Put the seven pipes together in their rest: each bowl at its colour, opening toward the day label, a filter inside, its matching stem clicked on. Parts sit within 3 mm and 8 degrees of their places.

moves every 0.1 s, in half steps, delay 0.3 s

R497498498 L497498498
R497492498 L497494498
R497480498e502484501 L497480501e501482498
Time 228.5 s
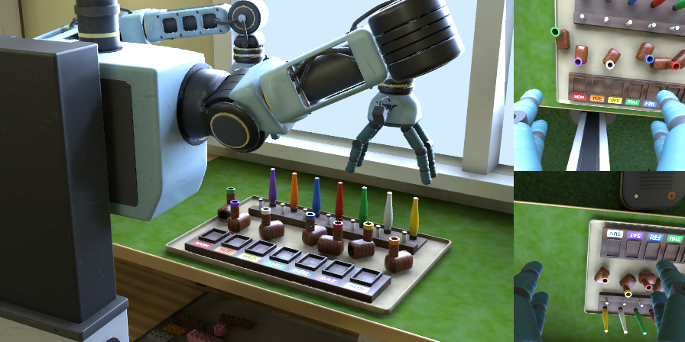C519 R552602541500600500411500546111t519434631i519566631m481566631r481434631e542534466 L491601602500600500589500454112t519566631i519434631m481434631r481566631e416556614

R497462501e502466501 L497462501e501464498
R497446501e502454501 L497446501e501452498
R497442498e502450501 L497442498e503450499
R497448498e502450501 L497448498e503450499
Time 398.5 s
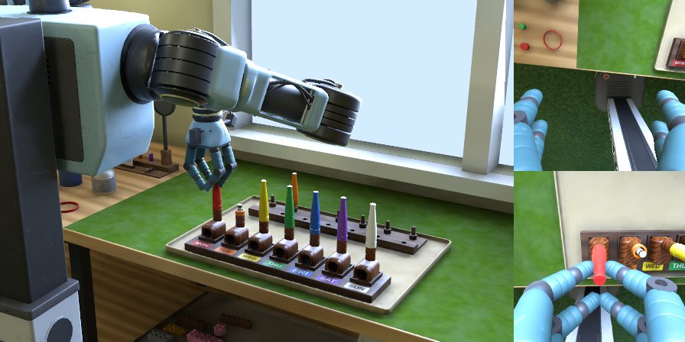C519 R471628596501600499584499446007t519488631i519512631m481506629r481494629e525579543 L405588617500600500589500454112t519566631i519434631m481434631r481566631e331549627

Ri500495498m500501500
hold
Rt500502499i500496498
Rt500501500i500498500
R499498497t500499500i500501500r500499500
Rt500497500i500503500m500503500r500497500
R500494500t500495500i500505500m500505500r500494500
R502480501t500484500i500515499m500517501r500483501
R504462505t500486500i500513500m500516502r500483502
R521438523t500490500m500513501
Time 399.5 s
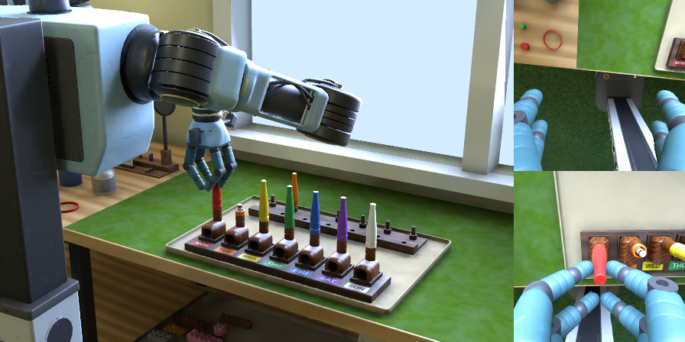C519 R471628596501600499584499446011t519487631i519514631m481509629r481492629e525579543 L405588617500600500589500454112t519566631i519434631m481434631r481566631e332549627

R542424545i500504500m500507501r500492501
R573432572
R596456587502500501500m500502500
R613494591
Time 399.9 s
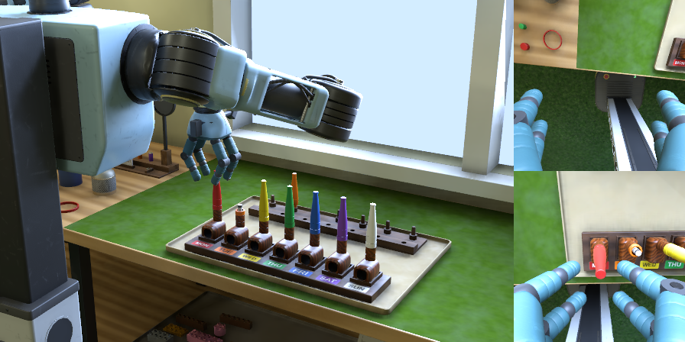C519 R472623598501600499584499446038t519472631i519527631m481524631r481476631e525577544 L405588617500600500589500454112t519566631i519434631m481434631r481566631e332549627

R619526588m500501500
R616556586
R608572583503500499500
R594576579
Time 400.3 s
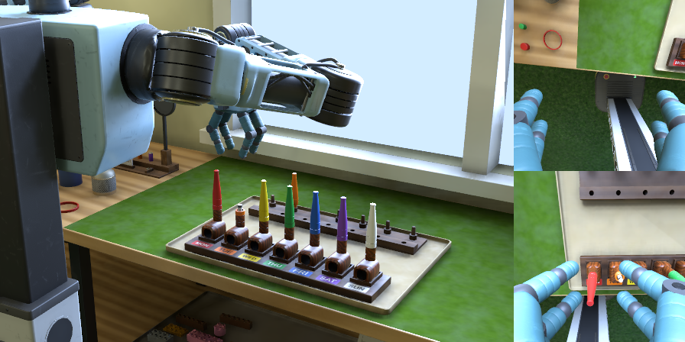C519 R487614612500600499584499446040t519472631i519528631m481527631r481472631e526571547 L405588617500600500589500454112t519566631i519434631m481434631r481566631e332549627

R576572569
R554558552
R535540535
R518522517
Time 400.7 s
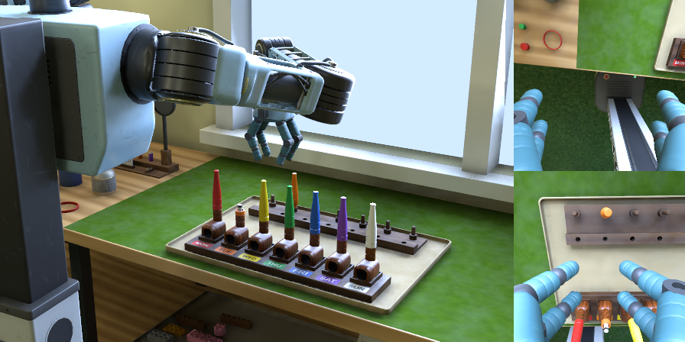C519 R506625627499600499584500445040t519472631i519528631m481528631r481472631e522572552 L406588617500600500589500454112t519566631i519434631m481434631r481566631e331548627

hold
hold
hold
hold
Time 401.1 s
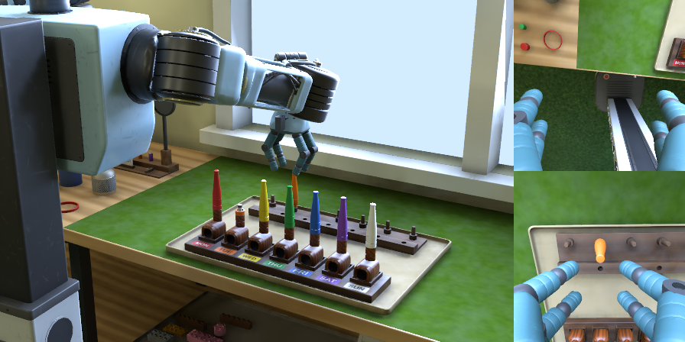C519 R513632635499600499584500446040t519472631i519528631m481528631r481472631e517573558 L405588617500600500589500454112t519566631i519434631m481434631r481566631e331548627

hold
R498524496t500506500i500494500m500494500r500506500
R498546496t500512500i500488500m500488500r500512500
R498558496t500512500i500488500r500512500
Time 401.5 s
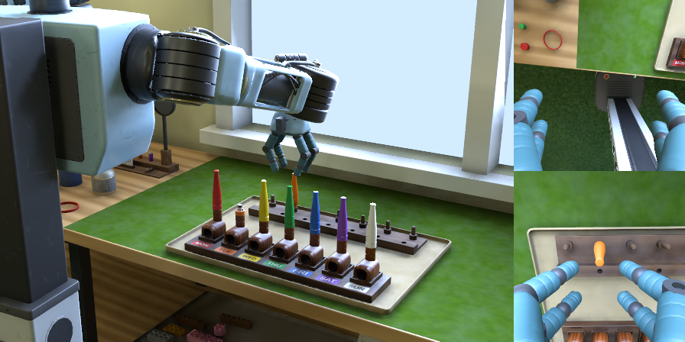C519 R513633635500600500584500446040t519472631i519528631m481528631r481472631e516573558 L405588617500600500589500454112t519566631i519434631m481434631r481566631e331548627

R499550497t500512500i500488500m500488500r500512500
R499534497t500503499i500496499m500496499r500505499
Rt500506498i500491497m500491497r500510497
Rt500501500i500499500m500499500r500502500
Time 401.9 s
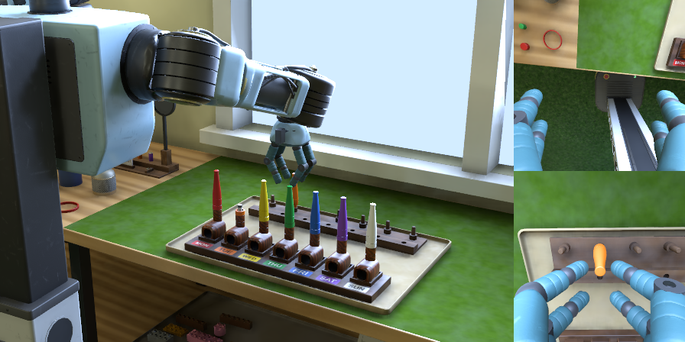C519 R513639635500600500584500446022t519481631i519519631m481519631r481481631e515575559 L405588617500600500589500454112t519566631i519434631m481434631r481566631e331548627

R499500497t500504499i500494498m500495498r500505498
Rt500506498i500490497m500492498r500507497
Rt500507497i500488495m500491496r500509496
Ri500489496
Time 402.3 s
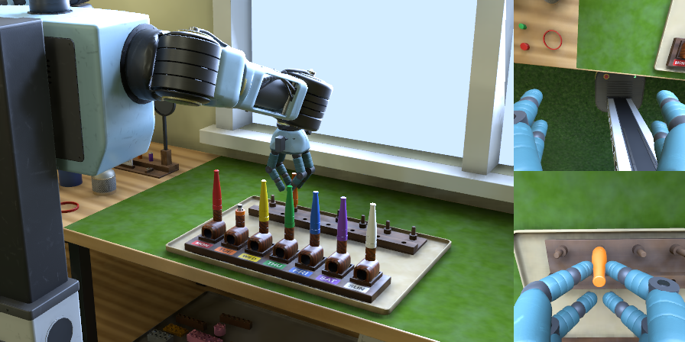C519 R513644635500600500584500446010t519487630i519513630m481511629r481490630e514577559 L405588617500600500589500454112t519566631i519434631m481434631r481566631e331548627

Rt500507498m500495498
hold
hold
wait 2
R501500496
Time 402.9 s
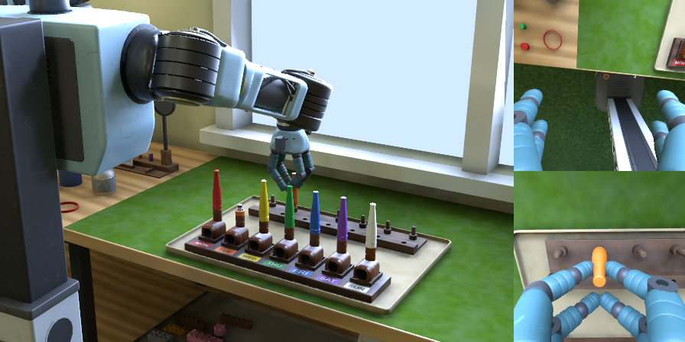C519 R513644635500600500584500446007t519488630i519512630m481507628r481494628e514577559 L405588617500600500589500454112t519566631i519434631m481434631r481566631e331548627

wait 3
R499490497t500511495i500482491m500488494r500512494
R499480497t500517491i500473485m500480488r500520488
R501466498t500518491m500480488r500521488
R499458497i500472484m500479487r500521487
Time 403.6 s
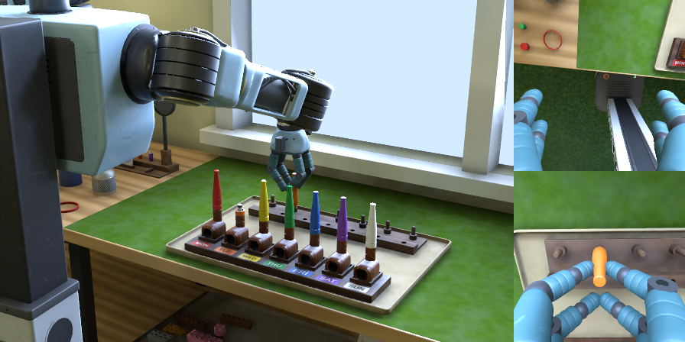C519 R513644635500600500584500446007t519488630i519512630m481507628r481494628e514577558 L405588617500600500589500454112t519566631i519434631m481434631r481566631e331548627

R497454493
R492454487
R479452467
R464452443
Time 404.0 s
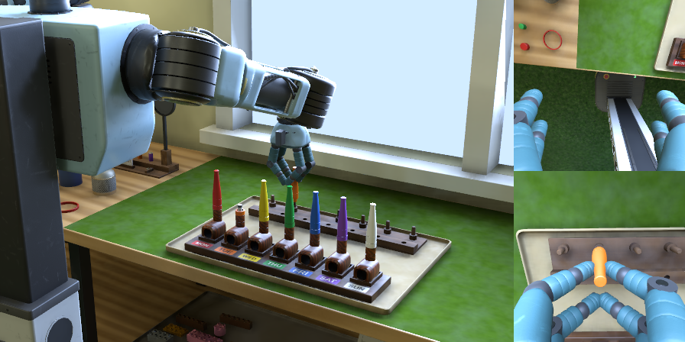C519 R513639635500600501584500446006t519489630i519512630m481506628r481495628e516575558 L405588617500600500589500454112t519566631i519434631m481434631r481566631e331548627

R446446414
R435440395
R427434385
R423438380
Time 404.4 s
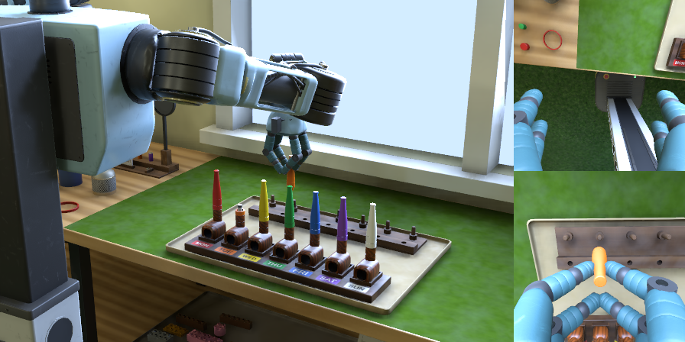C519 R511632632500600501584500446006t519489630i519512630m481506628r481495628e521573553 L405588617500600500589500454112t519566631i519434631m481434631r481566631e331548627

R421452376
R421472376
R427492385
R436510401
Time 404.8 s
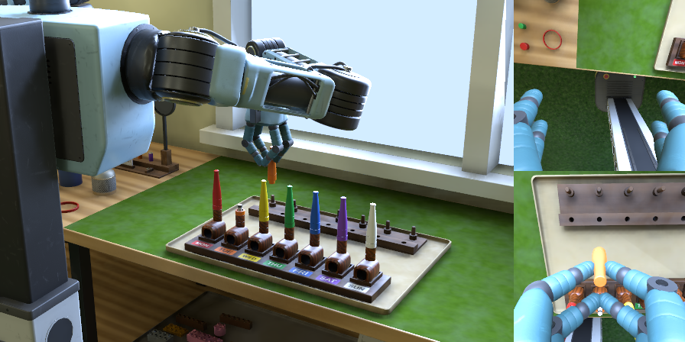C519 R500622614501600502584500446006t519489630i519512630m481506628r481495628e529571541 L405588616500600500589500454112t519566631i519434631m481434631r481566631e331549627

R453520426
R469520453
R483514475
hold
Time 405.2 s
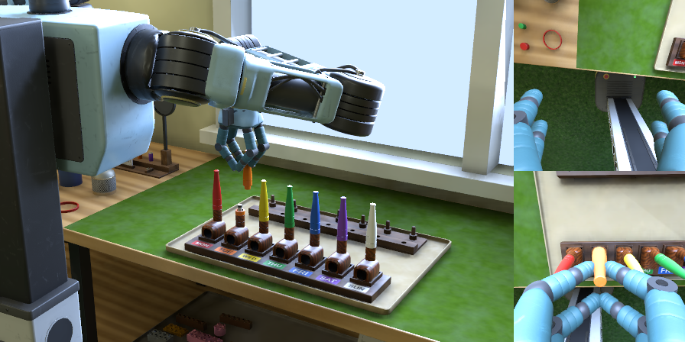C519 R486618592501600502584500446006t519489630i519512630m481506628r481495628e533572532 L405588616500600500589500454112t519566631i519434631m481434631r481566631e331549627

hold
hold
R499500497499500502500
hold
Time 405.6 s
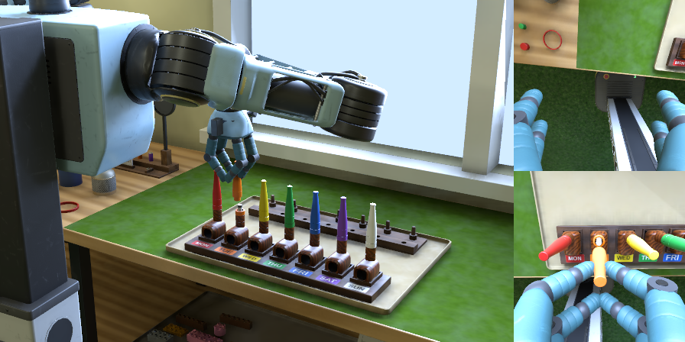C519 R482620586500600501584500446006t519489630i519512630m481506628r481495628e533573529 L406588617500600500589500454112t519566631i519434631m481434631r481566631e332549627

hold
R500500500
R501502503
R503504507499500497500
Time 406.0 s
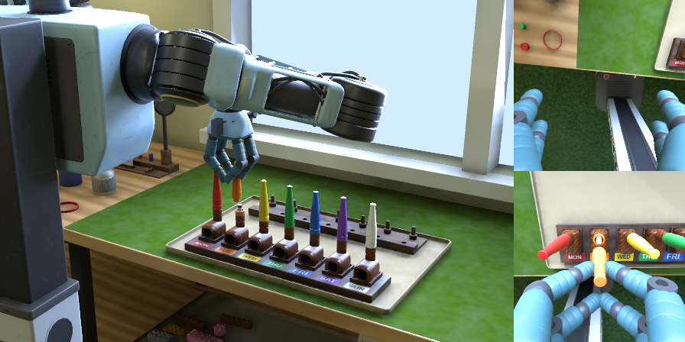C519 R482621586499600500584500446006t519489630i519512630m481506628r481495628e533573529 L406588616500600500589500454112t519566631i519434631m481434631r481566631e332549627

R504506508
R506506509
R506506509
R503508507
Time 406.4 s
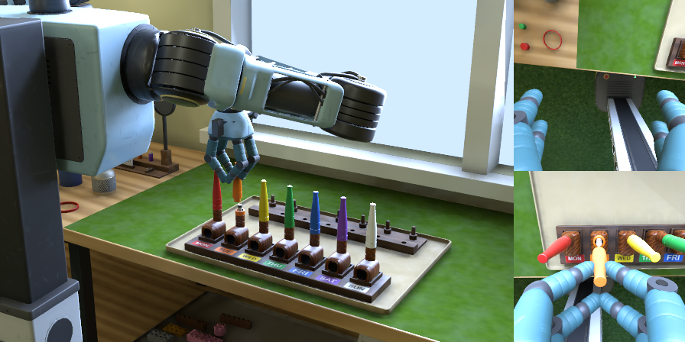C519 R482621587500600500584500445006t519489630i519512630m481506628r481495628e533573530 L406588616500600500589500454112t519566631i519434631m481434631r481566631e332549627

R501510503501500498500
R500512500
R499512497
R499514497
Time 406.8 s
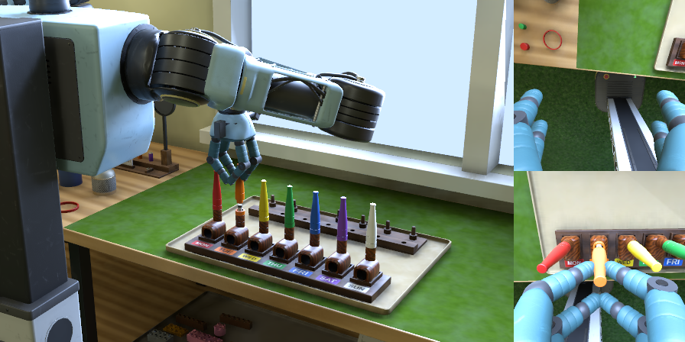C519 R483623589501600499584499446006t519489630i519512630m481506628r481495628e532574531 L406588617500600500589500454112t519566631i519434631m481434631r481566631e332549627

R499514497
R499514497
R499512497
R499512497
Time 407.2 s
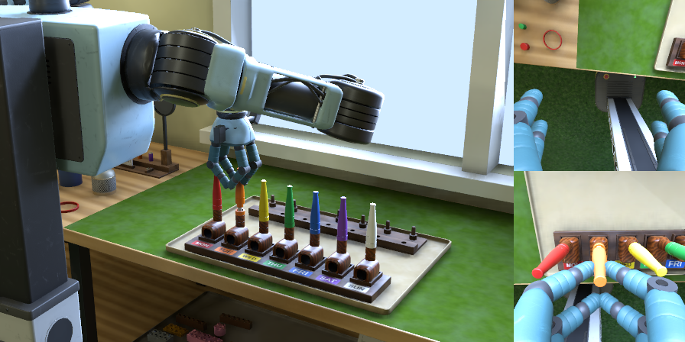C519 R483625589501600500584499446006t519489630i519512630m481506628r481495628e532575530 L405588617500600500589500454112t519566631i519434631m481434631r481566631e332549627

hold
hold
hold
R500510500
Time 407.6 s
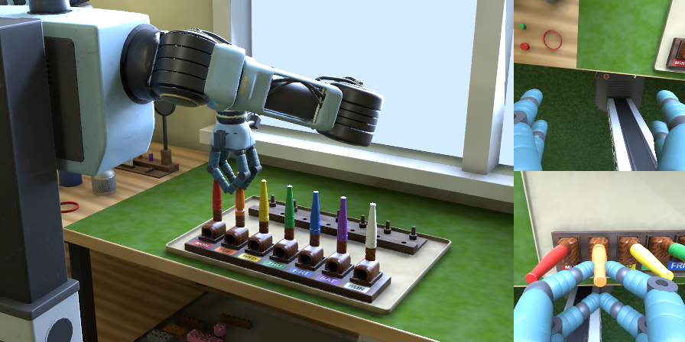C519 R483627588501600500584499446006t519489630i519512630m481506628r481495628e532575530 L406588617500600500589500454112t519566631i519434631m481434631r481566631e332549627

R500518500t500522488i500466477m500473481r500526481
R498522499t500523487i500464476m500472480r500528480
R499524497
Rt500523487
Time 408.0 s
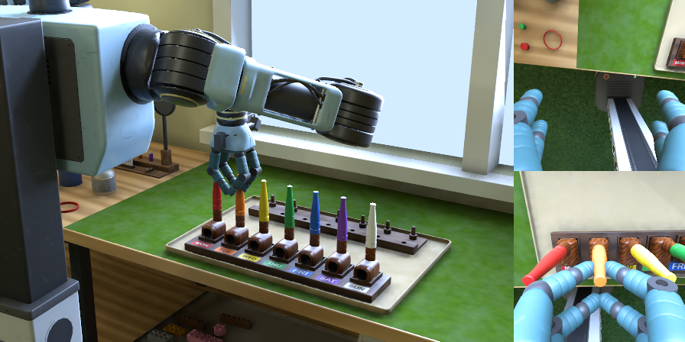C519 R483628589501600500584499446006t519489630i519512630m481506628r481495628e532576530 L405588616500600500589500454112t519566631i519434631m481434631r481566631e332549627

R502522497
hold
R502518497
R501510496
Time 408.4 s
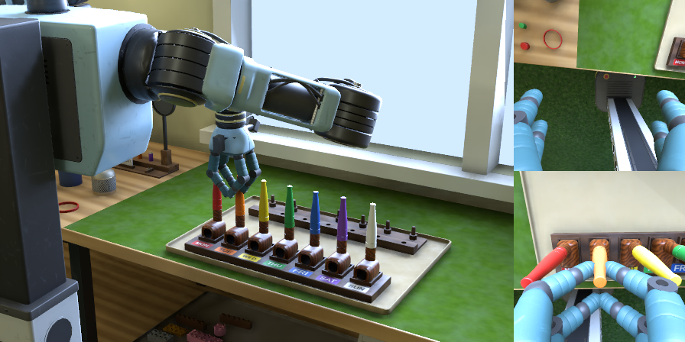C519 R483629589502600501584499446005t519490629i519511630m481505628r481496628e531576530 L405588616500600500589500454112t519566631i519434631m481434631r481566631e332548627

R501502496
R501496498
R501492498
R499490497
L498498496
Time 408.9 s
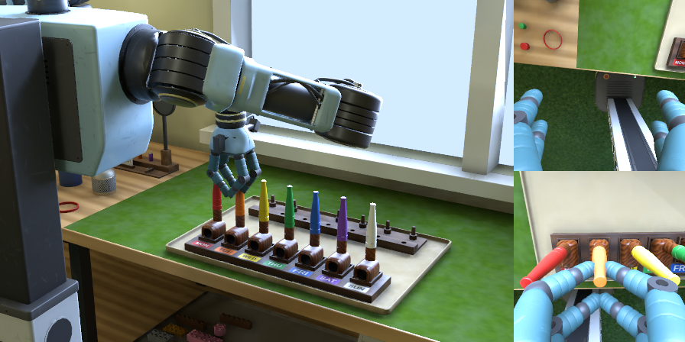C519 R483629589502600501584499446005t519490629i519511630m481505628r481496628e532576530 L405588616500600500589500454112t519566631i519434631m481434631r481566631e332549627

hold
hold
hold
hold
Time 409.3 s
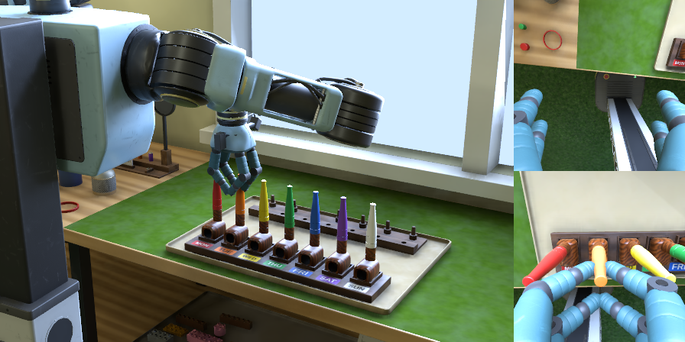C519 R483628589501600500584499446005t519490629i519512630m481505628r481496628e532576530 L406588617500600500589500454112t519566631i519434631m481434631r481566631e332549627

R498502499t500519491i500470482m500478486r500522486
R498504499t500514494i500477488m500484491r500516491
R499506497t500511496i500481491m500488494r500512494
Rt500510496i500484493m500491496r500509496
Rt500508497i500487495m500493497r500507497
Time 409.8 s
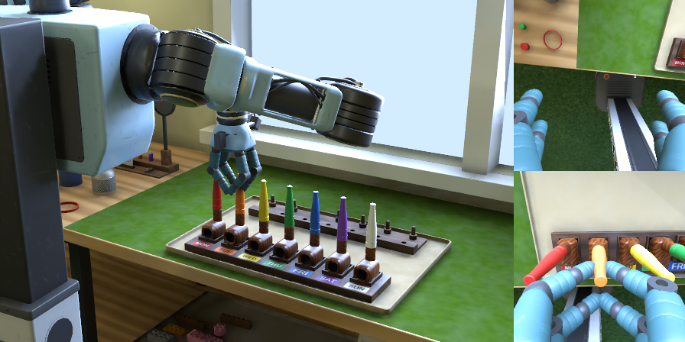C519 R483628589501600500584499446005t519490629i519512630m481505628r481496628e532576530 L405588617500600500589500454112t519566631i519434631m481434631r481566631e331549627

Rt500507497i500488495m500495497r500505497
Rt500506498i500489496m500496498r500504498
Ri500490496m500496498r500503498
Ri500491497m500497499r500503499
Rt500504498i500493497m500498499r500502499
Rt500501500i500498500m500499500r500501500
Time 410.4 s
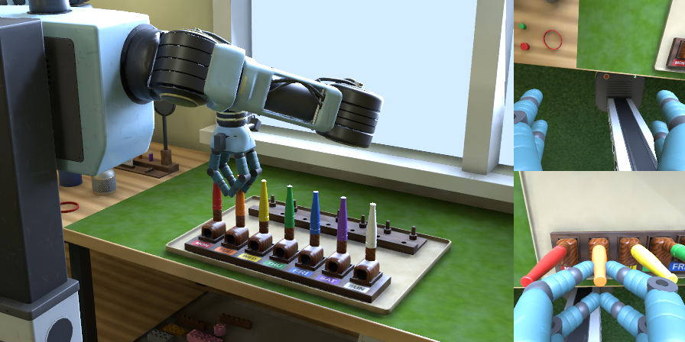C519 R483628588501600500584499446008t519488630i519513631m481507629r481494629e532576530 L405588616500600500589500454112t519566631i519434631m481434631r481566631e331549627

R498498499t500499500i500501500m500501500r500499500
Rt500497500i500503500m500503500r500497500
R498496499t500495500i500505500m500505500r500495500
R501486498t500482500i500518499m500519501r500481501
R501470498t500485501i500515500m500519502r500480502
R502446501m500516502r500483502
R504424505m500509501
R515404522
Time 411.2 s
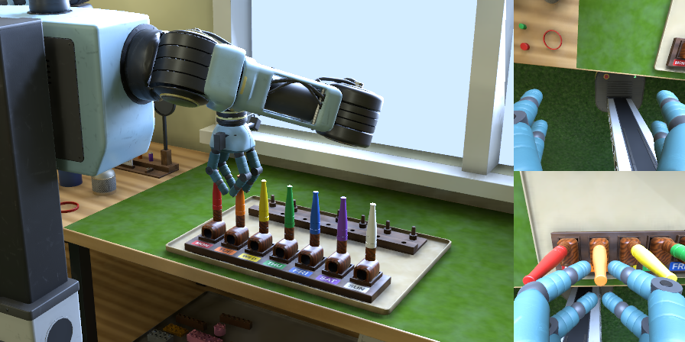C519 R483628589501600500584499446021t519481631i519519631m481513629r481488629e532576530 L405588617500600500589500454112t519566631i519434631m481434631r481566631e331549627

R525398538499498502500r500498500e502454533
R532410550r500498500e501450534
R532430553501500503500e498456532
R529458543e496472524
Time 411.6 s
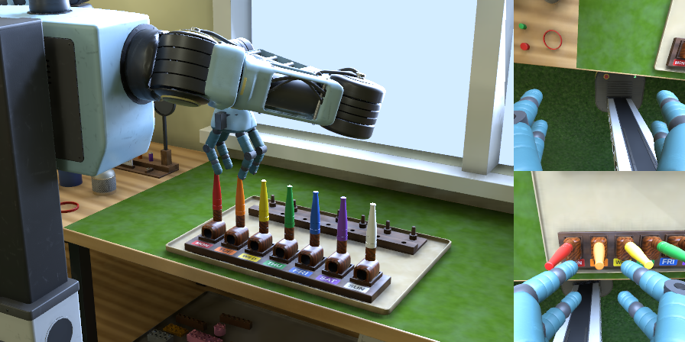C519 R484616590501600500584499446043t519471631i519530631m481529631r481472631e532572532 L405588616500600500589500454112t519566631i519434631m481434631r481566631e331549627

R521480530e495492516
R512494515e496498509
hold
hold
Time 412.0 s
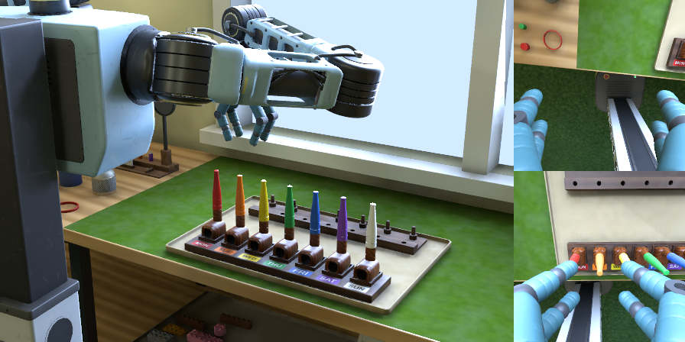C519 R490603599500600500584500446043t519471631i519530631m481529631r481470631e532564537 L405588617500600500589500454112t519566631i519434631m481434631r481566631e332549627

hold
hold
hold
hold
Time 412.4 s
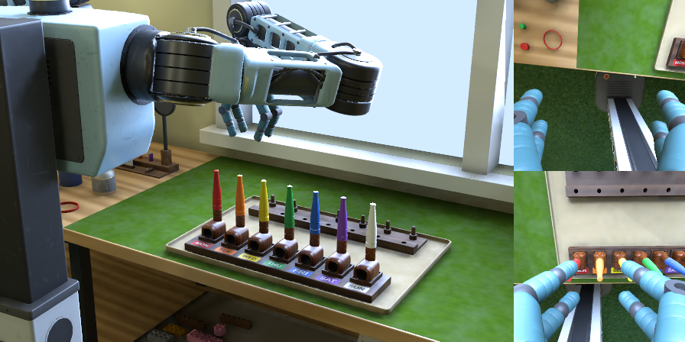C519 R492602601500600500584500446043t519471631i519530631m481529631r481470631e532564538 L405588616500600500589500454112t519566631i519434631m481434631r481566631e331549627

hold
hold
hold
hold
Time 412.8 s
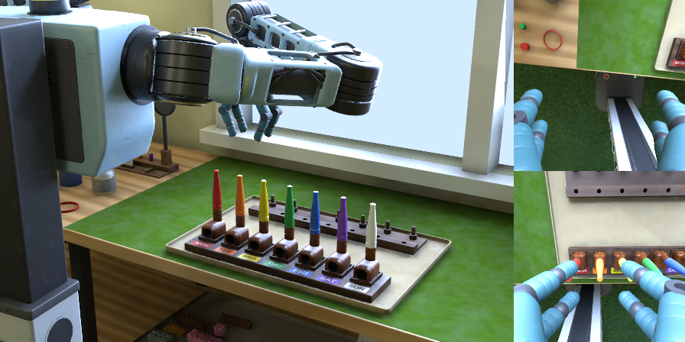C519 R492602601500600500584500446043t519471631i519530631m481529631r481470631e532564538 L405588617500600500589500454112t519566631i519434631m481434631r481566631e331549627

hold
hold
hold
hold
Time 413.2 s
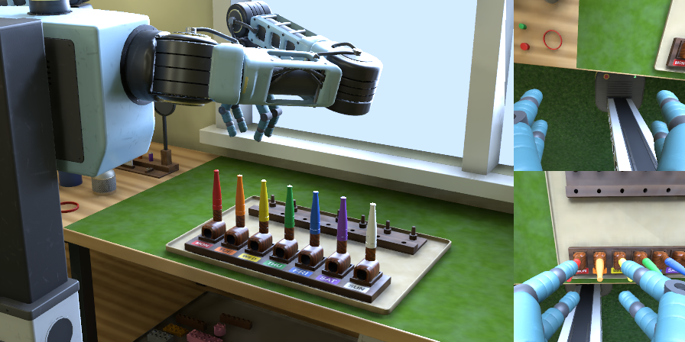C519 R492602601500600500584500446043t519471631i519530631m481529631r481470631e532564538 L405588617500600500589500454112t519566631i519434631m481434631r481566631e331549627

done
